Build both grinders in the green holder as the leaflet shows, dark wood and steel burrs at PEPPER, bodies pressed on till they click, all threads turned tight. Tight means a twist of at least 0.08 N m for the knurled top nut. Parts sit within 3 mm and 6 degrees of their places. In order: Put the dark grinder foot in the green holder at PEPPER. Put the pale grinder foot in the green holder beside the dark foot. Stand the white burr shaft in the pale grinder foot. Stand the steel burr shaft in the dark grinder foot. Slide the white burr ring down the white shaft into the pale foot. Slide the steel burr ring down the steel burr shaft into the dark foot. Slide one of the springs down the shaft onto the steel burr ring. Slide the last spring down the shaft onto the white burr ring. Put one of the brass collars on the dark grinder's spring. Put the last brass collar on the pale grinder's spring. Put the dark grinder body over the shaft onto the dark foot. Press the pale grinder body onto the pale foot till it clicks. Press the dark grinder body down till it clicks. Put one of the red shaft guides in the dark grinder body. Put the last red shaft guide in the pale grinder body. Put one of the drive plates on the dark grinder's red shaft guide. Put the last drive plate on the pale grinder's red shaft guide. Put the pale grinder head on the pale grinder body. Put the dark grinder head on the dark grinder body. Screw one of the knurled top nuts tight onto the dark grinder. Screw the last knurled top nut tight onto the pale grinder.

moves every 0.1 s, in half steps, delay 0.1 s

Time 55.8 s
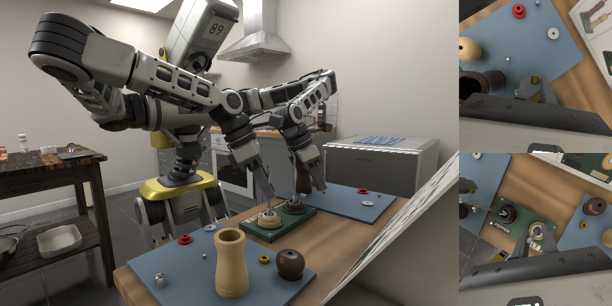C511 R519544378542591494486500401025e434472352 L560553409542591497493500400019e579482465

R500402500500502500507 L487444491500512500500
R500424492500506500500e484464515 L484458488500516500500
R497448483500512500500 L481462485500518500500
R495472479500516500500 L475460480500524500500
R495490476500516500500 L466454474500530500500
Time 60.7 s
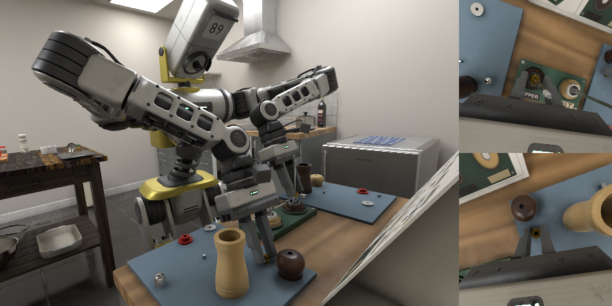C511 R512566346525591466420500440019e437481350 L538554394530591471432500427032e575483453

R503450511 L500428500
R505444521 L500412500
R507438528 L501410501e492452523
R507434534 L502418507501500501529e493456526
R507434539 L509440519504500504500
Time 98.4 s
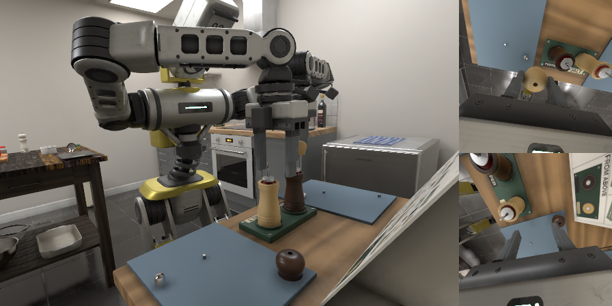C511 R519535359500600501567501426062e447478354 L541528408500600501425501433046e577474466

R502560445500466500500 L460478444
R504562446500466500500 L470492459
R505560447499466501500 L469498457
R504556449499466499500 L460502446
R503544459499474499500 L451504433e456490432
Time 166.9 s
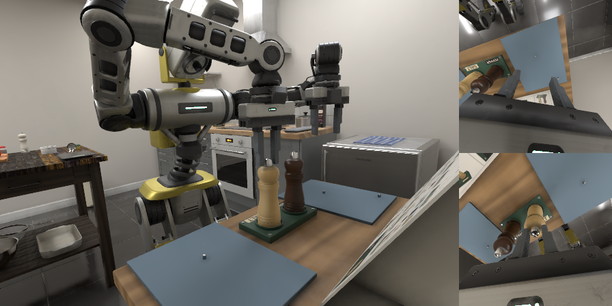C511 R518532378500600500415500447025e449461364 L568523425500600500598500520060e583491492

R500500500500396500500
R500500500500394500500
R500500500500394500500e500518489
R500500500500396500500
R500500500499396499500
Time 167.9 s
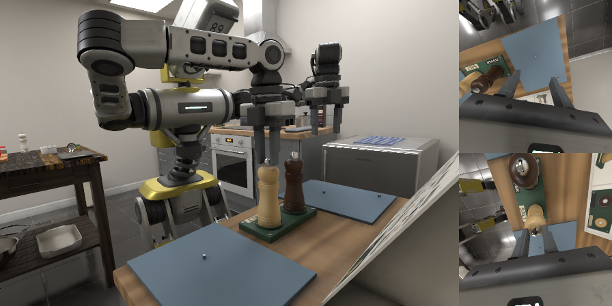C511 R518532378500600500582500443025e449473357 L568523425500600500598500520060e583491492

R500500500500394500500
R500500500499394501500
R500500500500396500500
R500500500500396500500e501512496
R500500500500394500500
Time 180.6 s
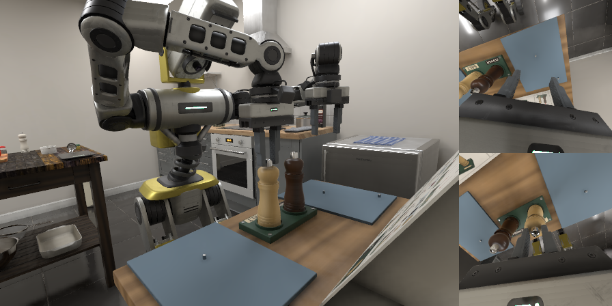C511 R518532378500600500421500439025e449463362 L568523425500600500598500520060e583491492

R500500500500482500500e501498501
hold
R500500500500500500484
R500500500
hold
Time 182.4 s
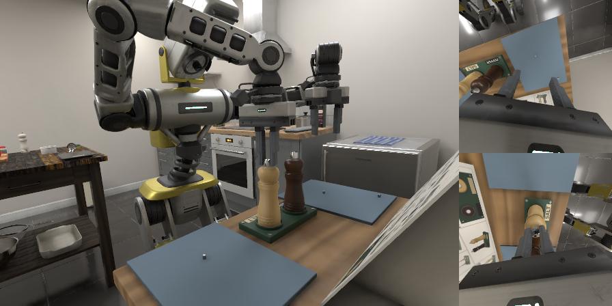C511 R518532378500600500426500567017e450452372 L568523425500600500598500520060e583491492

R500500500500558500500
hold
hold
hold
R500498500500500500510
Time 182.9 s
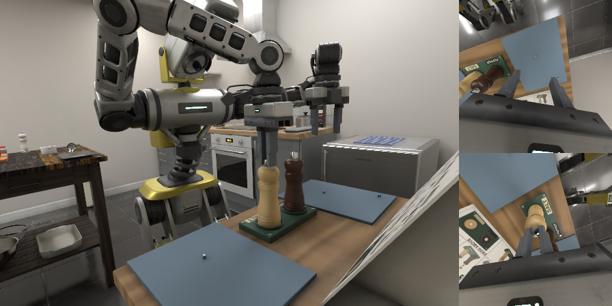C511 R518532378500600500453500588015e451450374 L568523425500600500598500520060e583491492

hold
hold
R500500500
hold
hold
R500502500500458500500
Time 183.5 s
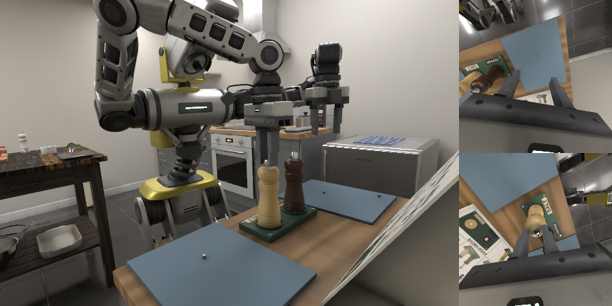C511 R518532378500600500453500588025e451450374 L568523425500600500598500520060e583491492

R500502500500418500500
R499500499500404500500
R500500500499402501500
R500500500499400501500
R500500500500402500500
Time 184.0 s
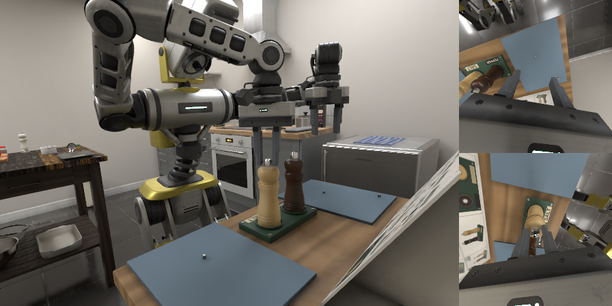C511 R518532378500600500402500521025e449457367 L568523425500600500598500520060e583491492

R500500500500402500500
R500500500500402500500e498518485
R500500500500402500500
R500500500500402500500
R500502500500400500500
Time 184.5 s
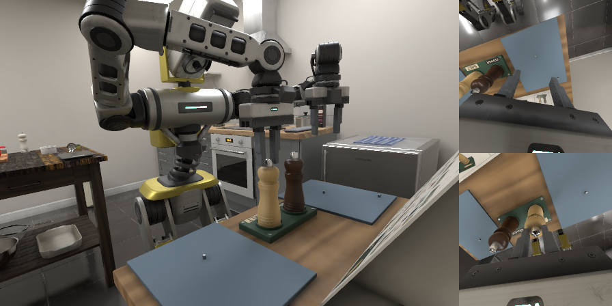C511 R518532378500600500425500434025e449463362 L568523425500600500598500520060e583491492

R500502500500400500500
R500500500500402500500
R500500500500402500500
R500500500500402500500e501516493
R500500500500402500500
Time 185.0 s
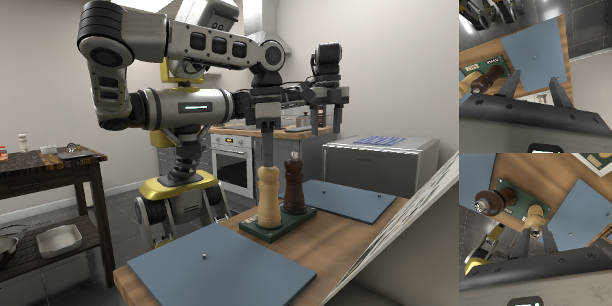C511 R518532378500600500508500400025e449469359 L568523425500600500598500520060e583491492

R500500500500402500500
R500500500500402500500
R500502500500400500500
R500502500500408500500
R500500500500444500500e501504499
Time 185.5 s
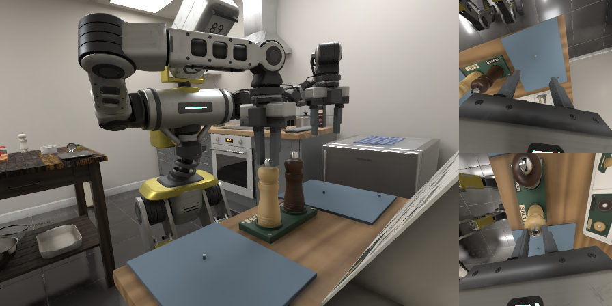C511 R518532378500600500584500446025e449474357 L568523425500600500598500520060e583491492

R500500500500480500500
hold
R500500500500500500484
hold
hold
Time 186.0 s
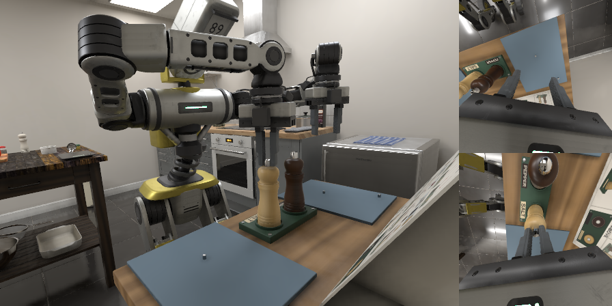C511 R518532378500600500588500453016e449474357 L568523425500600500598500520060e583491492

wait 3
R500500500500546500500
R500500500500590500500
R500500500500606500500
R500500500500608500500e499476510
R500500500500608500500
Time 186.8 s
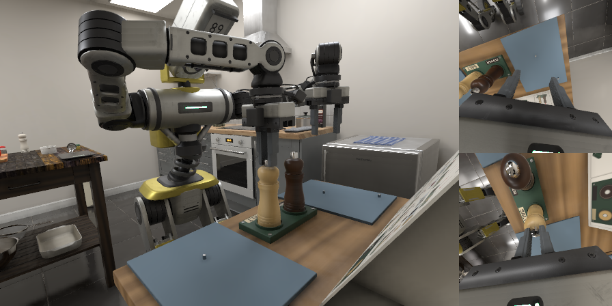C511 R518532378500600500544500410016e449470358 L568523425500600500598500520060e583491492

R500500500500608500500
R500500500500608500500
R500500500500608500500
R500500500500608500500e501472517
R500500500500608500500
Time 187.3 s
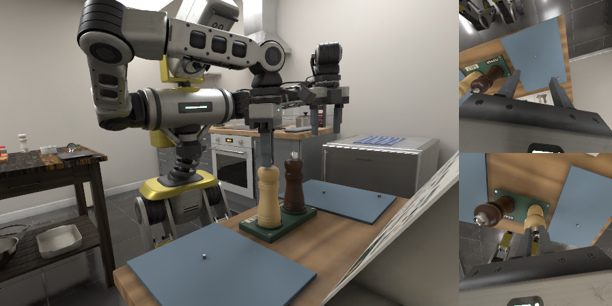C511 R518532378500600501447500415016e449464361 L568523425500600500598500520060e583491492

R500498500500610500500
R500498500500608500500
R500500500500608500500
R500500500500608500500
R500500500500608500500e505470527
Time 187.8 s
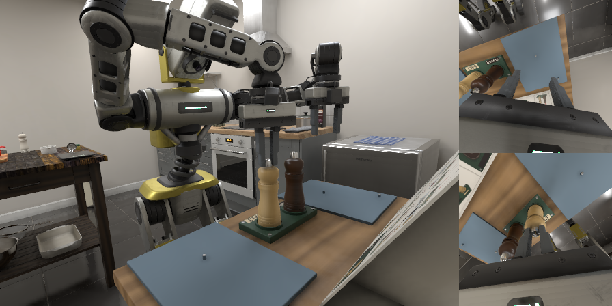C511 R518532378500600500400500501017e449458366 L568523425500600500598500520060e583491492

R500500500500608500500
R500498500500608500500
R500498500500602500500
R500498500500564500500
R500500500500522500500
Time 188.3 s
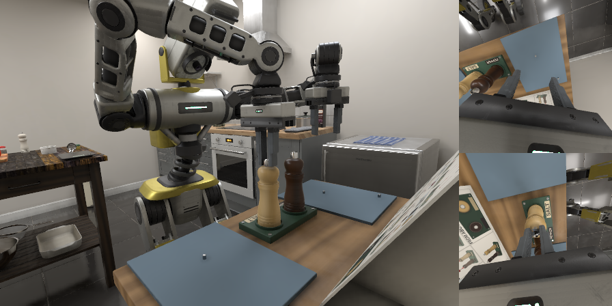C511 R518532378500600500443500582016e451451373 L568523425500600500598500520060e583491492

hold
hold
R500500500500500500510
R500500500500500500509
hold
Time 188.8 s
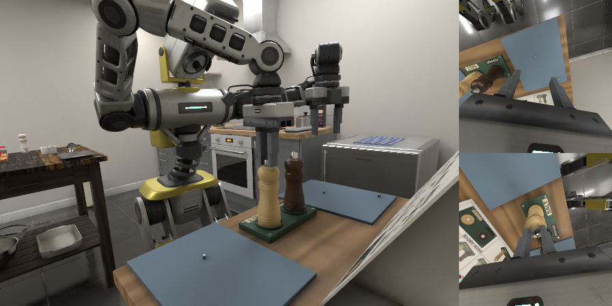C511 R518532378500600500446500584025e451451373 L568523425500600500598500520060e583491492

hold
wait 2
R500500500500454500500
R500500500500410500500
R499500499500394500500
R500500500500392500500
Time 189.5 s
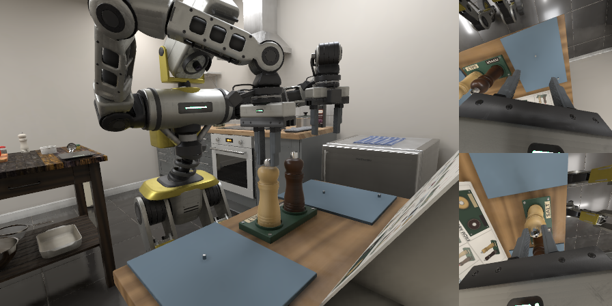C511 R518532378500600500416500554025e450455369 L568523425500600500598500520060e583491492

R500500500500392500500
R500500500500392500500
R500500500500392500500
R500500500499392501500e499520486
R500500500500392500500
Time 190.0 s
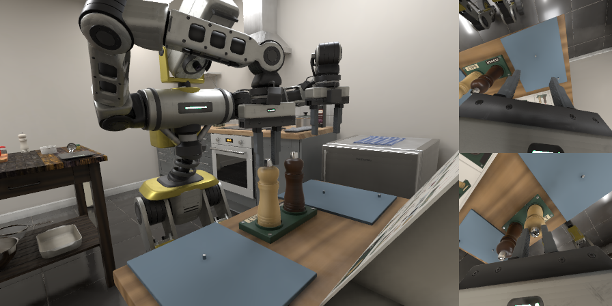C511 R518532378500600500410500456025e449462363 L568523425500600500598500520060e583491492

R500500500500394500500
R500500500500394500500
R501500501500392500500
R500500500500392500500e500518492
R499500499500392500500
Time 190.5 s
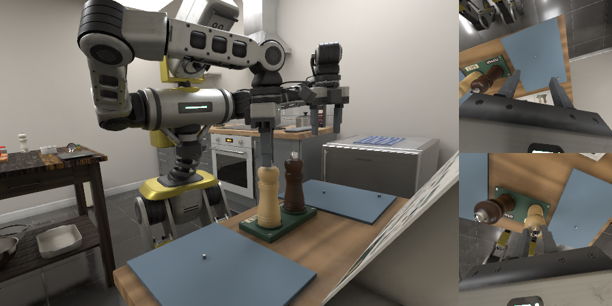C511 R518532378500600500490500400025e449469359 L568523425500600500598500520060e583491492

R500500500500392500500
R500500500500392500500
R500500500500392500500
R500500500500400500500
R500500500500438500500e501504499
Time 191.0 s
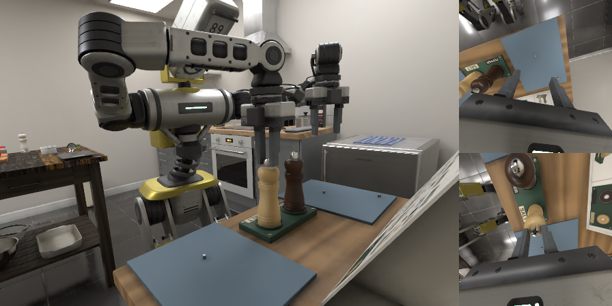C511 R518532378500600500579500439025e449475357 L568523425500600500598500520060e583491492

R500500500500478500500
hold
R501500501500500500484
hold
R500500500
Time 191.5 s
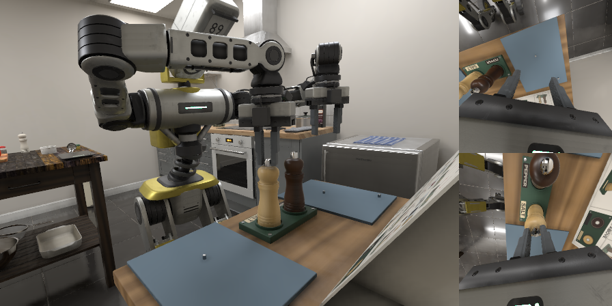C511 R518532378500600500589500455016e449474357 L568523425500600500598500520060e583491492

hold
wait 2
R500500500500546500500
R500500500500590500500
R500500500500606500500
R500500500500608500500
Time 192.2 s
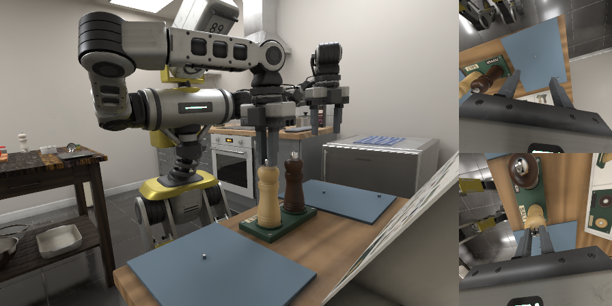C511 R518532378500600500563500422017e449473357 L568523425500600500598500520060e583491492

R500500500500610500500e498474511
R500500500500610500500
R500500500500610500500
R500500500500608500500
R500500500500608500500
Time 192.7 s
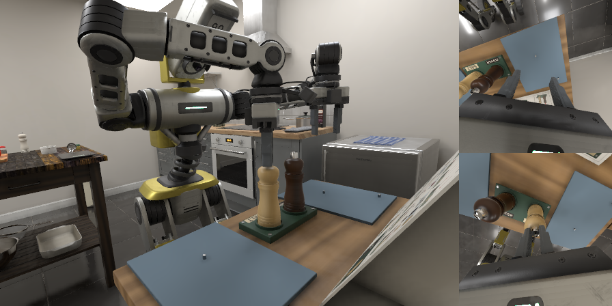C511 R518532378500600500457500410016e449466361 L568523425500600500598500520060e583491492

R500500500500608500500
R500498500500610500500e501470520
R500498500500610500500
R500498500500608500500
R500500500500608500500
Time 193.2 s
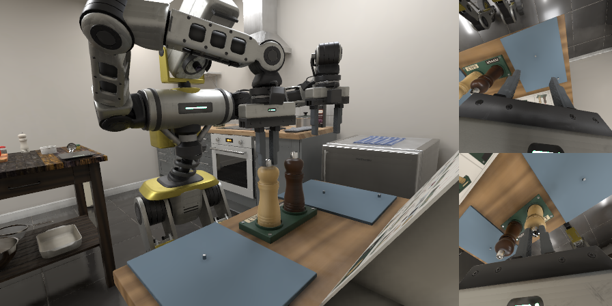C511 R518532378500600501401500490017e449459365 L568523425500600500598500520060e583491492

R500500500500610500500
R500500500500610500500
R500500500500608500500
R500500500500600500500
R500498500500564500500
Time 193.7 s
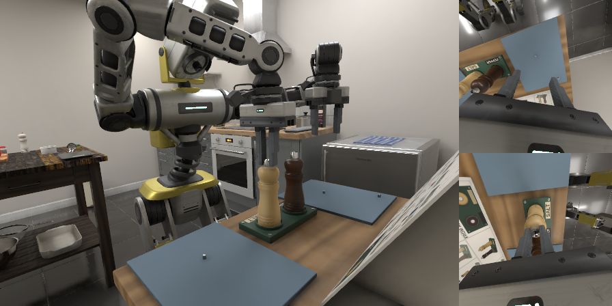C511 R518532378500600500438500578017e450452371 L568523425500600500598500520060e583491492

hold
R499498499500504500500
hold
R500500500500500500510
R500500500500500500509
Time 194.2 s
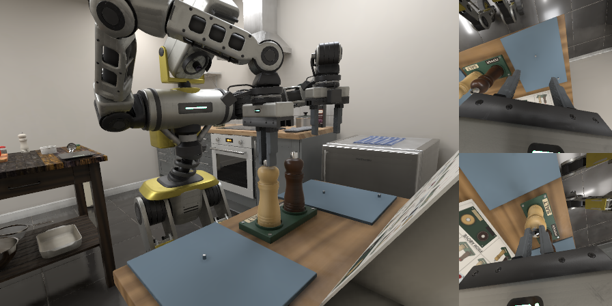C511 R518532378500600500446500584025e450452372 L568523425500600500598500520060e583491492

hold
R500500500
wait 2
R500500500500454500500
R500500500500408500500e496518480
R500500500500392500500
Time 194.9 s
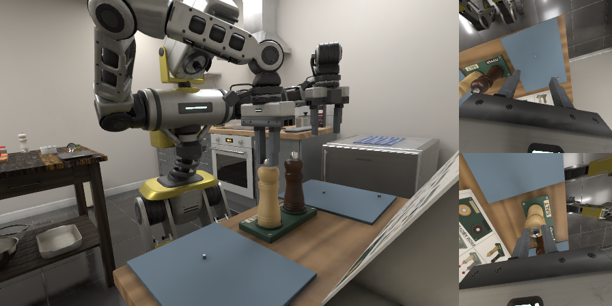C511 R518532378500600500421500562025e450454370 L568523425500600500598500520060e583491492

R500500500499392501500
R500500500500392500500
R500500500500392500500
R500500500500392500500
R500502500500392500500
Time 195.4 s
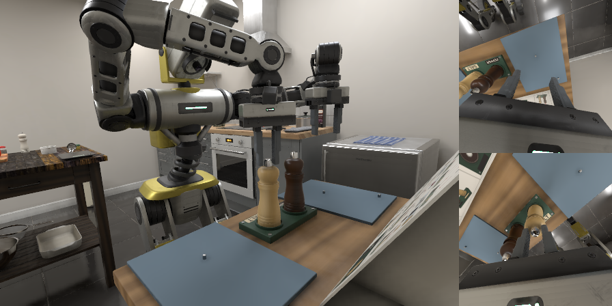C511 R518532378500600500406500465025e449461363 L568523425500600500598500520060e583491492

R500502500500392500500
R500500500500392500500e500518489
R500500500499392499500
R500500500499392499500
R500500500500392500500
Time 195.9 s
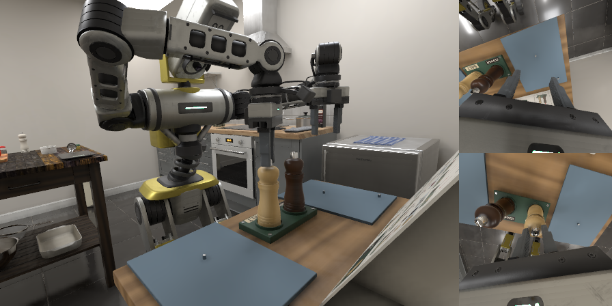C511 R518532378500600500482500402025e448468360 L568523425500600500598500520060e583491492

R500500500500392500500
R500500500500392500500
R500500500499392501500e503516494
R501500499499392501500
R500500500500398500500
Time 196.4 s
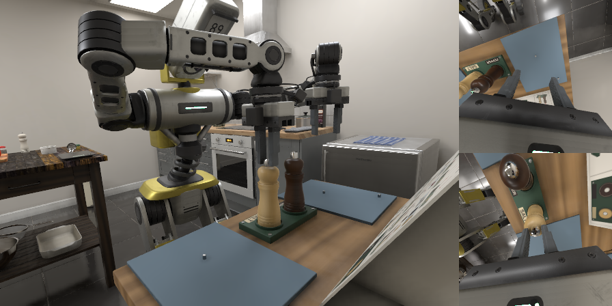C511 R518532378500600500574500433025e449473357 L568523425500600500598500520060e583491492

R500502500500436500500
R500500500500478500500
hold
R500500500500500500485
hold
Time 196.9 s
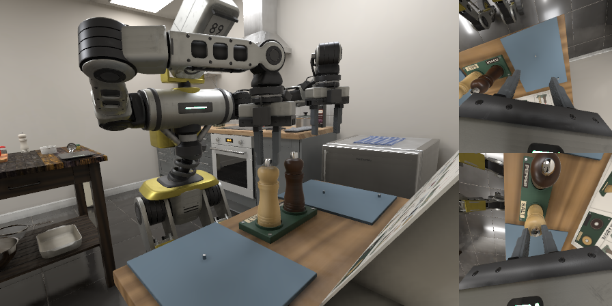C511 R518532378500600500590500457015e449475356 L568523425500600500598500520060e583491492

hold
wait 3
R500500500500546500500
R500500500500592500500e499480507
R500500500500608500500
R500500500500608500500
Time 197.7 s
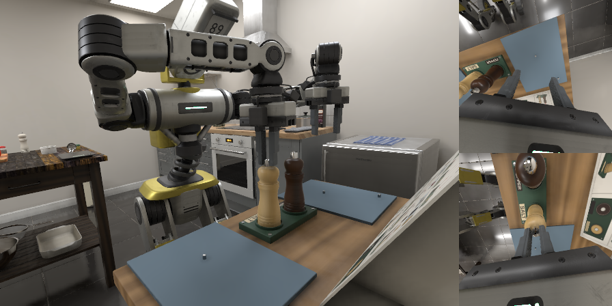C511 R518532378500600500571500430017e449473357 L568523425500600500598500520060e583491492

R500500500501608499500
R500500500500610500500e498476511
R500500500500610500500
R500500500500610500500
R500500500500608500500
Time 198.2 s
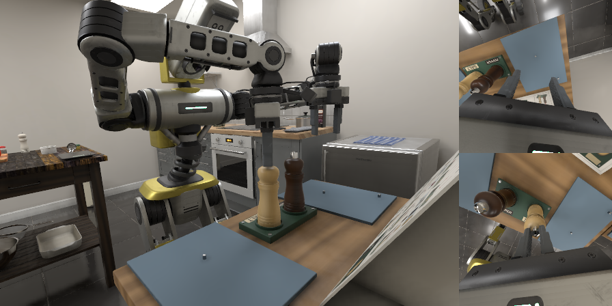C511 R518532378500600500467500406016e449466360 L568523426500600500598500520060e583491492

R500500500500608500500
R500500500500610500500e502470518
R500500500500610500500
R500500500500608500500
R500498500500610500500
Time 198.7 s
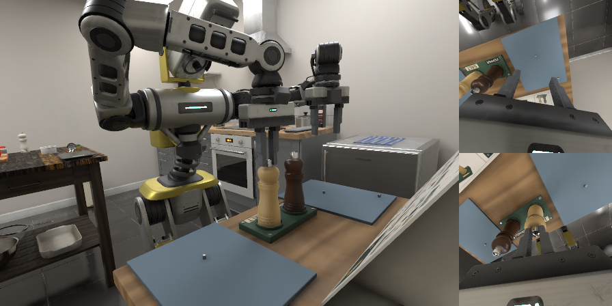C511 R518532378500600500402500479017e449459365 L568523425500600500598500520060e583491492

R500498500500610500500
R500498500500608500500
R500500500500608500500
R500500500500602500500
R500500500500564500500
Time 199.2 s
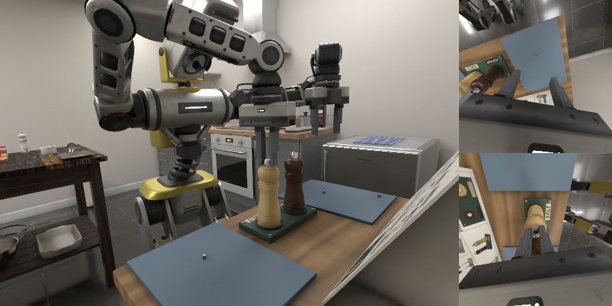C511 R518532378500600500431500572017e450453371 L568523425500600500598500520060e583491492

R500498500500524500500
hold
hold
hold
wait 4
R500498500500500500510
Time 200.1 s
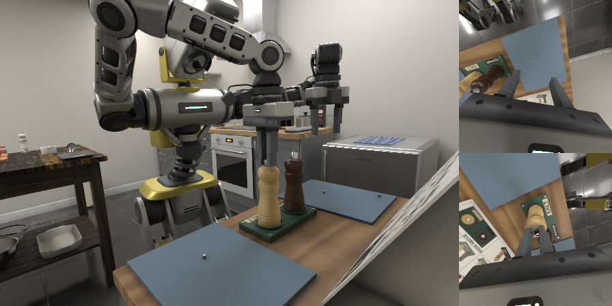C511 R518532378500600500446500584016e450452372 L568523425500600500598500520060e583491492

R500498500500500500509
hold
hold
R500500500
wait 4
R500502500
hold
hold
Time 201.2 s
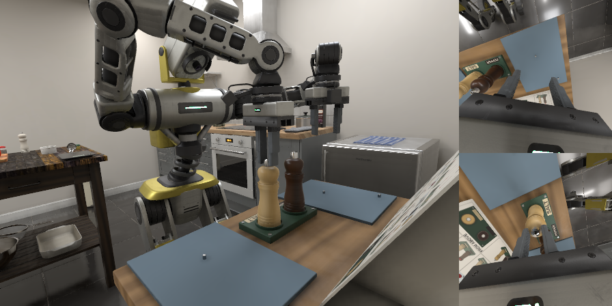C511 R518532378500600500446500584025e450452372 L568523425500600500598500520060e583491492

hold
R500500500500456500500
R500500500500412500500
R500500500500398500500e495522479
R500500500500396500500
R500500500500396500500
